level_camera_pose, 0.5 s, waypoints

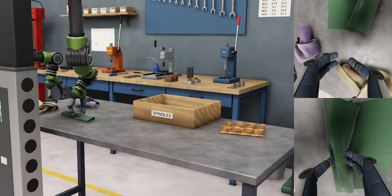R -378 436 1978, -6 100 -6, 68 8 73, 21, tips 0 -26 145, 12 13 148, -12 13 148. L -512 376 2113, 24 93 29, -59 38 -71, 25, tips 0 22 145, 12 -20 147, -12 -20 147. Base. Camera 458, 0 17 99, 100 0 0
R405609744494600494568508573021t500500500i500500500m500500500 L372594778524593529441538429025t500500500i500500500m500500500 B500500500

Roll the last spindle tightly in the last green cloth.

R403608742493599492567511573006t500529488i500473487m500472486
